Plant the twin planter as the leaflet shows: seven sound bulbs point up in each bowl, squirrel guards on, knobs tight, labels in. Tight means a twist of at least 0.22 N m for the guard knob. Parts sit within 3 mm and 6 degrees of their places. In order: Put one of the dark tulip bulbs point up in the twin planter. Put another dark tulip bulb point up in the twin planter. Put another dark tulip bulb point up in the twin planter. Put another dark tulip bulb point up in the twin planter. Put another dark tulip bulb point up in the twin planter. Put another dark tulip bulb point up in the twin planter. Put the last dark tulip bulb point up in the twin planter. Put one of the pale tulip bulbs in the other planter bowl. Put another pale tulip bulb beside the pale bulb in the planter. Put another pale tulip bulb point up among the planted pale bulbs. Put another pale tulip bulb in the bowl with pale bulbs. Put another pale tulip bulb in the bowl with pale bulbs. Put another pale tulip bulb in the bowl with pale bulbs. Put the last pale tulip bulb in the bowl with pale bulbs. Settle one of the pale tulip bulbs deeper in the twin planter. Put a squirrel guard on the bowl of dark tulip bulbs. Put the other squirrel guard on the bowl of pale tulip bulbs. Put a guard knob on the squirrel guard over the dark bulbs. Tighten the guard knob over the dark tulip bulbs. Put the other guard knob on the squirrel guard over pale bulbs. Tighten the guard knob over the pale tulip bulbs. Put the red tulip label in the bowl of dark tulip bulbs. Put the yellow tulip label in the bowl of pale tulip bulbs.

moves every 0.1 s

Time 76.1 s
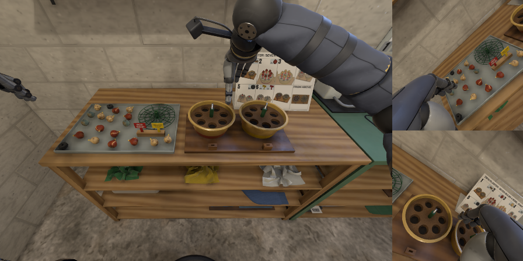C546 R523564351500600500513500599096t515488623i521606624m504606625r487607622l472604602e591545299 L391560319500600500486500401096t515512623i521394624m504394625r487393622l472396602e365575253 E508545

hold
R500498500 L500498500
R500493500e500493500 L500493500e500493500
R500486500e500486500 L500486500e500486500
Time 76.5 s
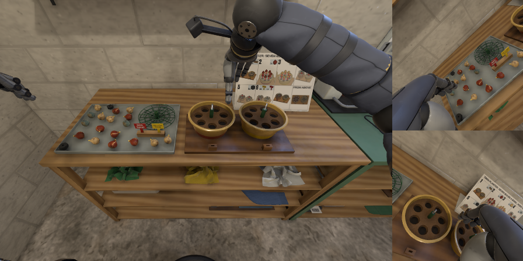C546 R523564351500600500513500599096t515488623i521606624m504606625r487607622l472604602e591546298 L391559319500600500486500401096t515512623i521394624m504394625r487393622l472396602e365575253 E508545

R500480499e500480500 L500480499e500481500
R501475499e499477500 L501475499e499476500
R500475500e499477500 L501475499e499475500
R500478500e500479500 L500478500e500479500
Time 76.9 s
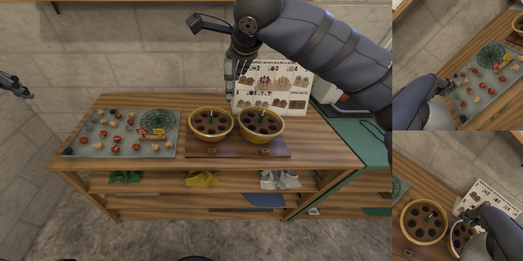C546 R523562351500600500513500599096t515488623i521606624m504606625r487607622l472604602e590545299 L391558319500600500486500401096t515512623i521394624m504394625r487393622l472396602e365574253 E508545

R500479500e500479500 L500479500e500479500
R500478500e500479500 L500479500e500479500
R501480500e500480500 L500480500e500480500
R501481499e500481500 L500480500e500481500
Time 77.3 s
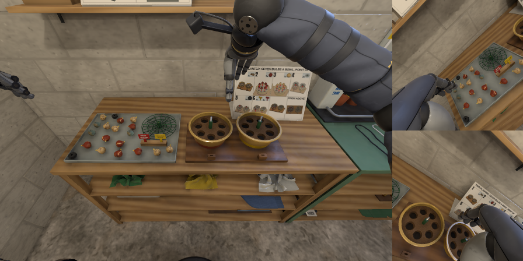C546 R523562351500600500513500599096t515488623i521606624m504606625r487607622l472604602e590545299 L391558319500600500486500401096t515512623i521394624m504394625r487393622l472396602e365574253 E508545

R500481500e500481500 L500480500e500481500
R500481500e500480500 L500481500e500481500
R500481500e500480500 L500481500e500481500
R500480500e500480500 L500480500e500481500
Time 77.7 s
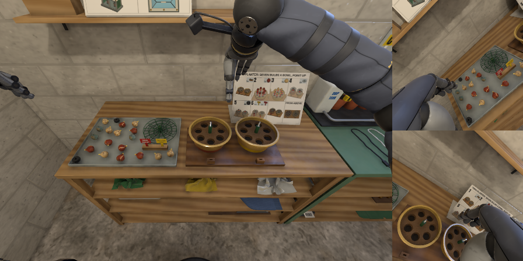C546 R523562351500600500513500599096t515488623i521606624m504606625r487607622l472604602e591545299 L391558319500600500486500401096t515512623i521394624m504394625r487393622l472396602e365574253 E508545

R500480500e500480500 L501480499e500481500
R500483500e501482500 L501483499e501483499
R501488499e502486500 L500488500e501488499
L500494500
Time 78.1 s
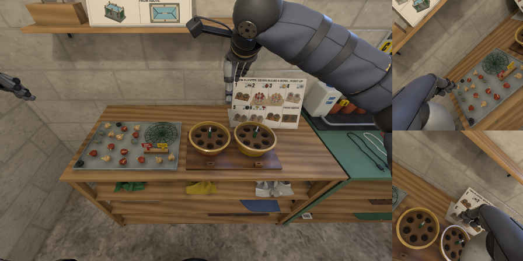C546 R523564351500600500513500599096t515488623i521606624m504606625r487607622l472604602e591545299 L391560319500600500486500401096t515512623i521394624m504394625r487393622l472396602e365575253 E508545

R500499500
hold
hold
hold
hold
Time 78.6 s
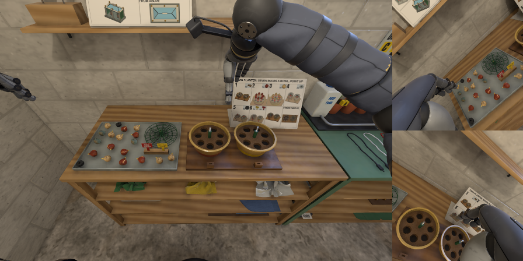C546 R523564351500600500513500599096t515488623i521606624m504606625r487607622l472604602e591545299 L391560319500600500486500401096t515512623i521394624m504394625r487393622l472396602e365574253 E508545

B500500497
B500500492
B500500485
B500500479
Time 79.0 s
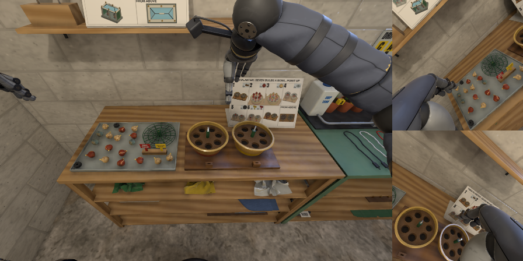C546 R523564351500600500513500599096t515488623i521606624m504606625r487607622l472604602e591545299 L391560319500600500486500401096t515512623i521394624m504394625r487393622l472396602e365574253 E508545

R502500500 L502500501 B500500473
B500500467
B500500462
B500500456
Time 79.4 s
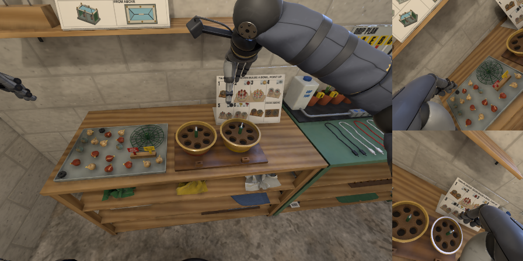C546 R523564351500600500513500599096t515488623i521606624m504606625r487607622l472604602e591545299 L392560319500600500486500401096t515512623i521394624m504394625r487393622l472396602e365574253 E508545

B500500451
L501499500 B500500446
R502500500 B500500441
B500500436
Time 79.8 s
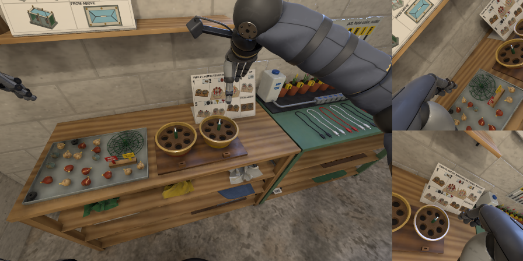C546 R524564351500600500513500599096t515488623i521606624m504606625r487607622l472604602e591545298 L392560319500600500486500401096t515512623i521394624m504394625r487393622l472396602e365574253 E508545

B500500432
R501499499 L501500500 B500500429
B500500425
B500500422
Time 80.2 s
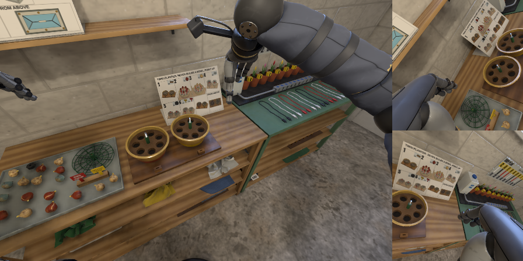C546 R524564350500600500513500599096t515488623i521606624m504606625r487607622l472604602e591545298 L392560319500600500486500401096t515512623i521394624m504394625r487393622l472396602e365574253 E508545

L501499500 B500500420
B500500418
B500500416
B500500414
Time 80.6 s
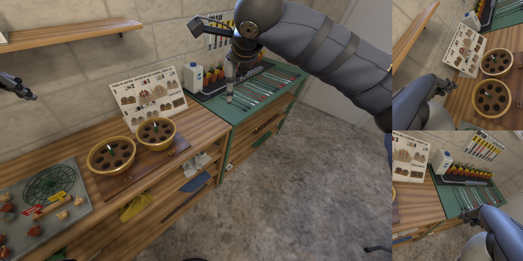C546 R524564350500600500513500599096t515488623i521606624m504606625r487607622l472604602e591545298 L392560319500600500486500401096t515512623i521394624m504394625r487393622l472396602e365574253 E508545

B500500414
R501500499 B500500413
B500500413
B500500414
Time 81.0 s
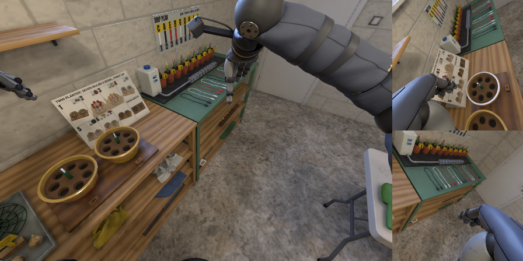C546 R524564350500600500513500599096t515488623i521606624m504606625r487607622l472604602e591545298 L392560319500600500486500401096t515512623i521394624m504394625r487393622l472396602e365574253 E508545

B500500415
B500500416
B500500418
B500500421
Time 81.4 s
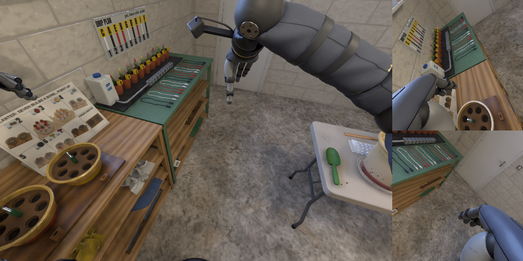C546 R524564350500600500513500599096t515488623i521606624m504606625r487607622l472604602e591545298 L392559319500600500486500401096t515512623i521394624m504394625r487393622l472396602e365574253 E508545

B500500424
B500500427
B500500430
B500500434
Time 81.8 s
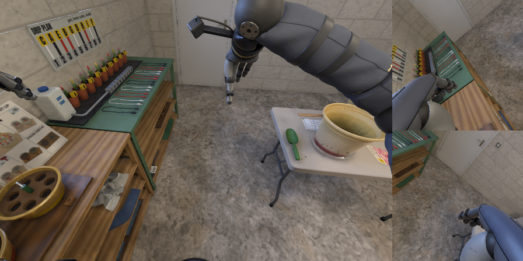C546 R524564350500600500513500599096t515488623i521606624m504606625r487607622l472604602e591545298 L392559319500600500486500401096t515512623i521394624m504394625r487393622l472396602e365574253 E508545

R499499500 L500500499 B500500438
B500500443
L499500499 B500500448
B500500454
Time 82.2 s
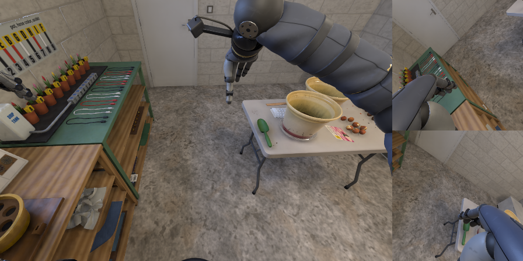C546 R524564351500600500513500599096t515488623i521606624m504606625r487607622l472604602e591545298 L392559319500600500486500401096t515512623i521394624m504394625r487393622l472396602e365574253 E508545

B500500459
B500500465
R499500500 B500500470
L499500499 B500500476
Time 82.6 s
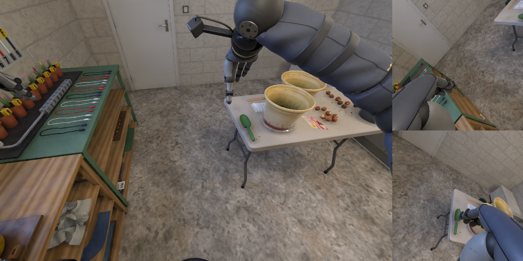C546 R524564351500600500513500599096t515488623i521606624m504606625r487607622l472604602e591545298 L392559319500600500486500401096t515512623i521394624m504394625r487393622l472396602e365574253 E508545

B500500482
R499500499 L499500499 B500500489
hold
B497500499
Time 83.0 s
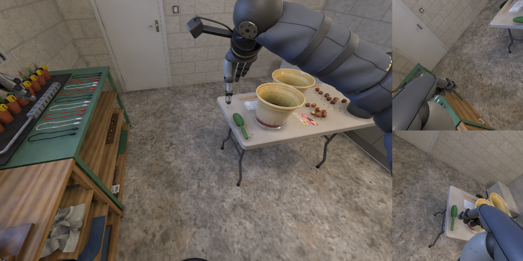C546 R523564351500600500513500599096t515488623i521606624m504606625r487607622l472604602e591545299 L391560319500600500486500401096t515512623i521394624m504394625r487393622l472396602e365574253 E508545

R499500500 B491500500
B482500500
B474500500
B467500500
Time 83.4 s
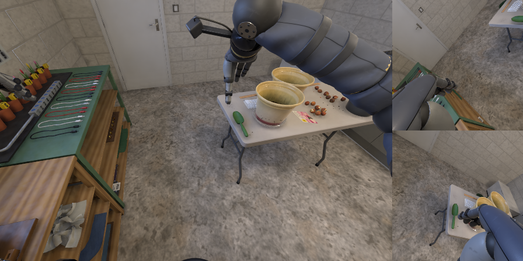C546 R523564350500600499513501599096t515488623i521606624m504606625r487607622l472604602e591545297 L391560319500600500486500401096t515512623i521394624m504394625r487393622l472396602e365574252 E508545

B460500500
B453500499
B447500499
B442500499
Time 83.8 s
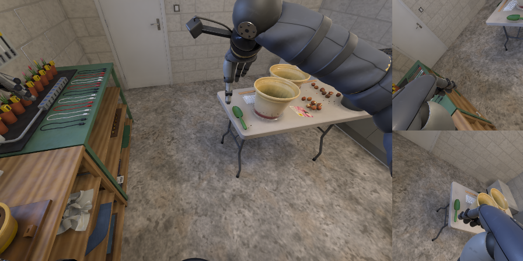C546 R523564351500600500513500599096t515488623i521606624m504606625r487607622l472604602e591545298 L391560319500600500486500401096t515512623i521394624m504394625r487393622l472396602e365574252 E508545

L500499497 B438500499
B434500499
B431500499
B429500499
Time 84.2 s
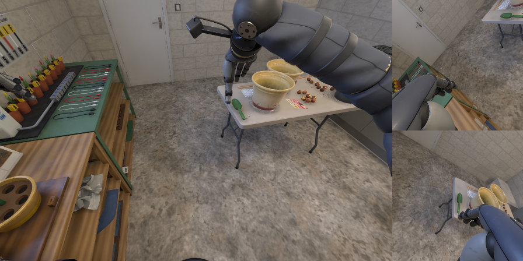C546 R523564351500600500513500599096t515488623i521606624m504606625r487607622l472604602e591545298 L391560319500600500486500401096t515512623i521394624m504394625r487393622l472396602e365574253 E508545

B428500499
B428500499
B429500498
B430500498
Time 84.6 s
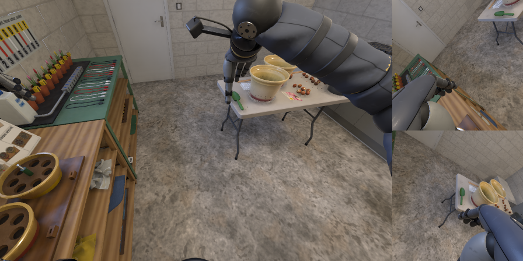C546 R523564351500600500513500599096t515488623i521606624m504606625r487607622l472604602e591545299 L391559319500600500486500401096t515512623i521394624m504394625r487393622l472396602e365574253 E508545

B433500499
B437500499
B442500499
B446500499
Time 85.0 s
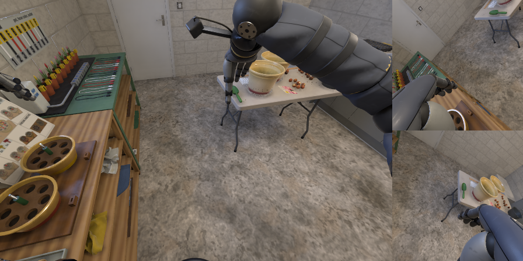C546 R523564351500600500513500599096t515488623i521606624m504606625r487607622l472604602e591545299 L391559319500600500486500401096t515512623i521394624m504394625r487393622l472396602e365574254 E508545

B452500499
B459500499
B466500500
B473500500
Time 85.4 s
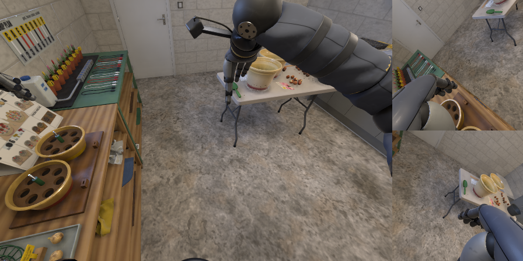C546 R523564351500600500513500599096t515488623i521606624m504606625r487607622l472604602e591545300 L391559319500600500486500401096t515512623i521394624m504394625r487393622l472396602e365574254 E508545

B481500500
B489500500
B497500502
B500500510
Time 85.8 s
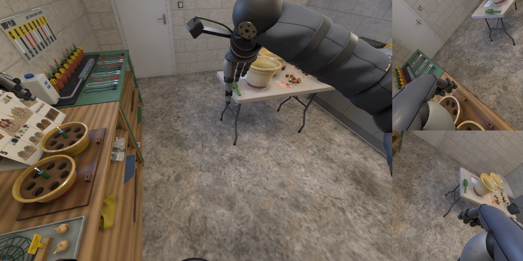C546 R523564351500600500513500599096t515488623i521606624m504606625r487607622l472604602e591545299 L391559319500600500486500401096t515512623i521394624m504394625r487393622l472396602e365574254 E508545

B501500523
L499500500 B500500537
R497498498 L497500497 B500500549
R496498497 L496500496 B500500559
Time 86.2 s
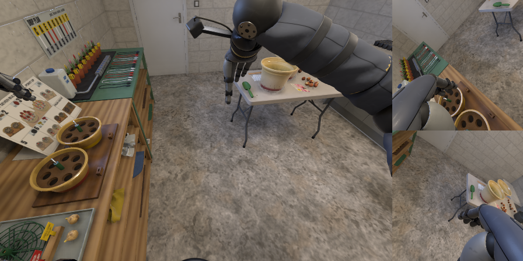C546 R523564351500600500513500599096t515488623i521606624m504606625r487607622l472604602e590545298 L391559319500600500486500401096t515512623i521394624m504394625r487393622l472396602e365574252 E508545

B500500566
B500500572
B500500575
R500500500 B500500576
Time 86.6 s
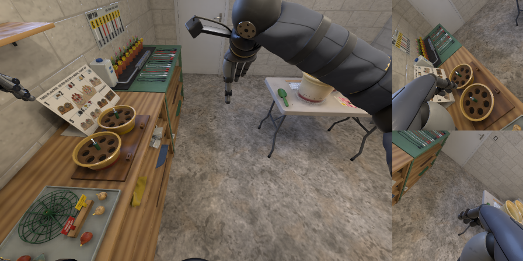C546 R523564351500600500513500599096t515488623i521606624m504606625r487607622l472604602e590545298 L391560318500600500486500401096t515512623i521394624m504394625r487393622l472396602e365575253 E508545

B500500574
B500500570
B500500564
R502500500 B500500555
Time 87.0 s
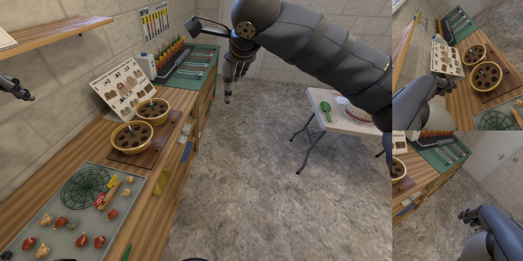C546 R523564351500600500513500599096t515488623i521606624m504606625r487607622l472604602e591545299 L391560319500600500486500401096t515512623i521394624m504394625r487393622l472396602e366575253 E508545

B500500544
B500500531
R502500500 L502499501 B500500518
R502500500
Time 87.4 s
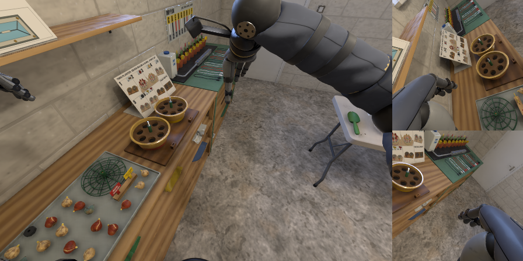C546 R523564351500600500513500599096t515488623i521606624m504606625r487607622l472604602e591545299 L391560319500600500486500401096t515512623i521394624m504394625r487393622l472396602e366575253 E508545

R503500500 L503500501
hold
hold
hold
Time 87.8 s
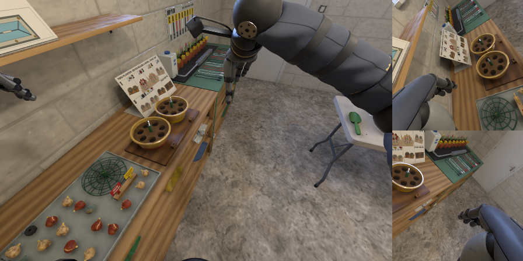C546 R523564351500600500513500599096t515488623i521606624m504606625r487607622l472604602e590545299 L391560319500600500486500401096t515512623i521394624m504394625r487393622l472396602e365574253 E508545

hold
E506500
E527502
E559504
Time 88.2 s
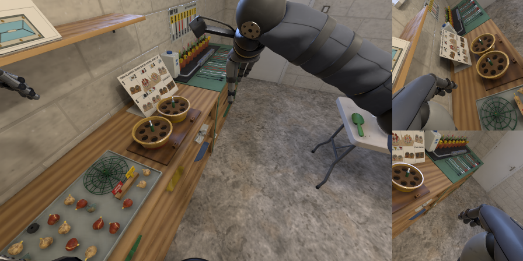C546 R527564350500600500516500599096t515488623i521606624m504606625r487607622l472604602e593545296 L394560322500600500483500401096t515512623i521394624m504394625r487393622l472396602e366574257 E509545

E590506
E608507
E607506
E586505
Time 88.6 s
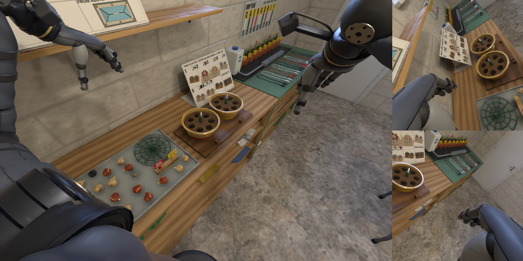C548 R574563329500600500554500584096t515488623i521606624m504606625r487607622l472604602e613544254 L441559357500600500446500416096t515512623i521394624m504394625r487393622l472396602e389574308 E533547

hold
hold
hold
hold
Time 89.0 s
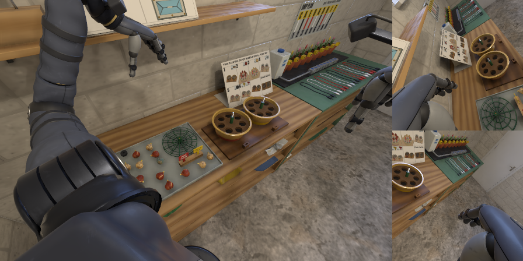C548 R590563315500600500568500573096t515488623i521606624m504606625r487607622l472604602e615544233 L464559365500600500432500427096t515512623i521394624m504394625r487393622l472396602e405573326 E543547

hold
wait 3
Li499500500m500510500r500504501
Li497500500m500534493r500524499l501512505
Li495500500m501554471r501557481l505543504
